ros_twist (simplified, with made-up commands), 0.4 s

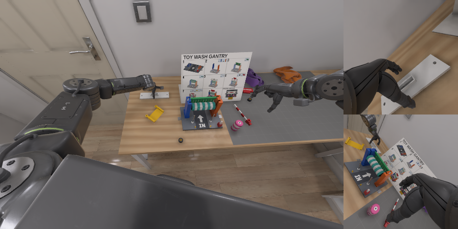R 502 -282 255, 0 1 -100, 82 57 0, 73, tips 12 -3 104, 20 82 106, 6 82 105, -8 34 56, -18 33 50. L 655 264 34, 0 0 -100, -96 -27 0, 74, tips 13 4 105, 20 -82 105, 6 -82 106, -8 -34 55, -18 -33 50. Base. Head 13 56. Camera 123 15 625, 54 12 -83, 22 -98 0

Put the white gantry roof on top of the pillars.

right_twist: {linear: {x: 0.000, y: 0.000, z: 0.000}, angular: {x: 0.00, y: 0.00, z: 0.00}}
right_gripper: {position: 0.073}
right_thumb: {thumb_x: 0.000, thumb_y: 0.000, thumb_z: 0.000}
right_index: {index_x: 0.000, index_y: 0.000, index_z: 0.000}
right_middle: {middle_x: 0.000, middle_y: 0.000, middle_z: 0.000}
right_ring: {ring_x: 0.000, ring_y: 0.000, ring_z: 0.000}
right_little: {little_x: 0.000, little_y: 0.000, little_z: 0.000}
left_twist: {linear: {x: 0.001, y: 0.000, z: -0.038}, angular: {x: 0.00, y: 0.00, z: 0.00}}
left_gripper: {position: 0.074}
left_thumb: {thumb_x: 0.000, thumb_y: 0.000, thumb_z: 0.000}
left_index: {index_x: 0.000, index_y: 0.000, index_z: 0.000}
left_middle: {middle_x: 0.000, middle_y: 0.000, middle_z: 0.000}
left_ring: {ring_x: 0.000, ring_y: 0.000, ring_z: 0.000}
left_little: {little_x: 0.000, little_y: 0.000, little_z: 0.000}
cmd_vel: {linear: {x: 0.000, y: 0.000}, angular: {z: 0.000}}
head: {pan: 0.00, tilt: 0.00}
